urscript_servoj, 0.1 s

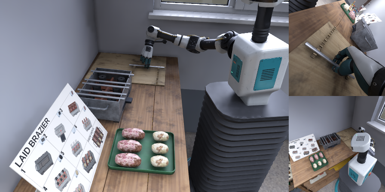R joints 31 63 66 94 -98 -94, 427 -560 828, 14 -3 -99, 23 97 0, 11, tips 15 33 125, 24 60 126, 6 60 125, -10 40 66, -21 39 59. Torso joints 256. Base. Camera 638 867 1561, -12 -82 -57, -99 12 3
servoj([0.5389, 1.0941, 1.1586, 1.6422, -1.7134, -1.6416])
rq_move(225)
set_thumb([0.015, 0.033, 0.125])
set_index([0.024, 0.060, 0.126])
set_middle([0.006, 0.060, 0.125])
set_ring([-0.010, 0.040, 0.066])
set_little([-0.021, 0.039, 0.059])
set_torso([0.256])
set_base([0.000, 0.000, 0.0000])

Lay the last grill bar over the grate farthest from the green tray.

rq_move(255)
set_thumb([0.015, 0.034, 0.125])
set_index([0.024, 0.054, 0.126])
set_middle([0.006, 0.055, 0.125])
set_little([-0.021, 0.039, 0.060])
set_base([0.000, 0.000, -0.0001])
